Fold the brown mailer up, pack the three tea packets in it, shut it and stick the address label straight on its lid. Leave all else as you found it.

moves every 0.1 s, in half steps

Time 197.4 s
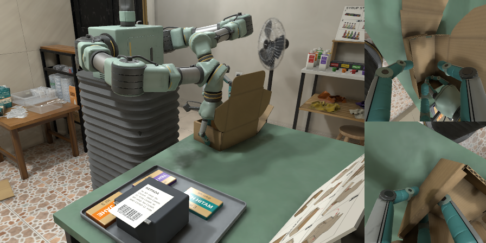C523 R527610475503600502569497572006t500478644i505498648m495497648e464546439 L537584508535586462584453472059t500537647i533482648m467480646e563520580

L606492569500432560500m499500500
L606490569498432560500
L606492571498434560500t500500499m500501500
L608492571498434560500
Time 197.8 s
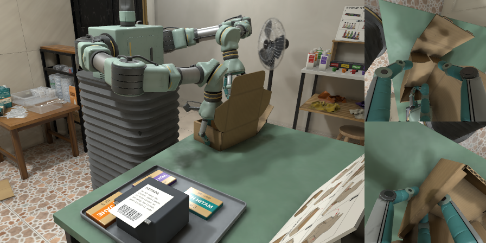C523 R527610475503600502569497572006t500478644i505498648m495497648e464546439 L556584520514595473599488510061t500538647i533481647m466480646e567523601

L608492571500434560500m501501501
L608492571500434560500
L608494571500432560500
L608494571500432560500
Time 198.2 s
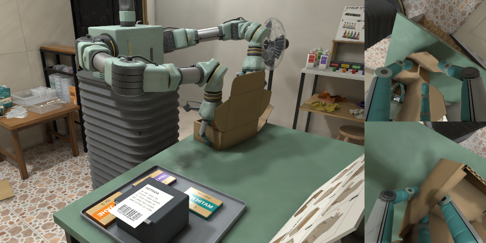C523 R527610475503600502569497572006t500478644i505498648m495497648e464546439 L572583531492596474587519545060t500538646i533481647m467481647e567527615

L604494571500434558500
L579494555499450544500
L548496533
L519496513
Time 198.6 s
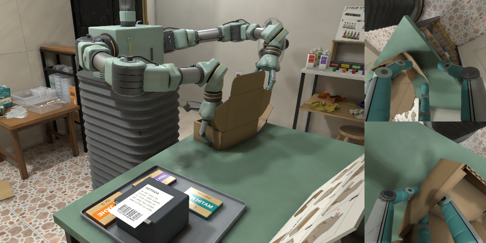C523 R527610475502600502569497572006t500478644i505498648m495497648e464545439 L584583539477593470566537565060t500538646i533481647m467481647e566529620

hold
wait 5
L496496498
hold
hold
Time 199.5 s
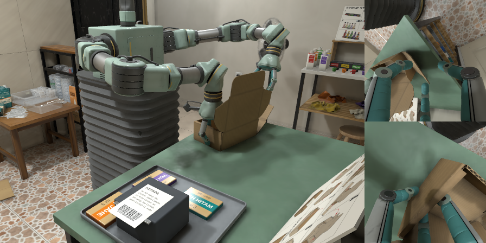C523 R527610475502600502569497572006t500478644i505498648m495497648e464545439 L585583539477593470566538565060t500538646i533481647m467481647e566529620

hold
L502508492500502500500
L509518485500506500500
L515526479500508500500
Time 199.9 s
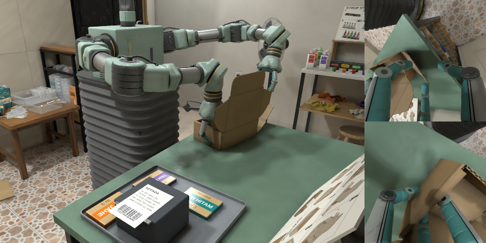C523 R527610475502600502569497572006t500478644i505498648m495497648e464546439 L585584538476593470567538564060t500538646i533481647m467481647e566530619

L517528477500510500500
L515532479500508500500
L511540481500508500500
L505550484
